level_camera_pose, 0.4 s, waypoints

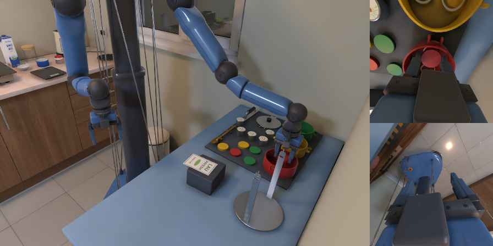R -305 597 815, 0 100 0, -93 0 -37, 94. L 439 658 797, 6 100 7, 76 0 -65, 49. Base. Camera 716, 1 53 85, 100 -3 0
R424649454500600500407500463094 L610665449506600507576500435049 B500500500

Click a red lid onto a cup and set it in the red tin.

L610665449505600507576500435064
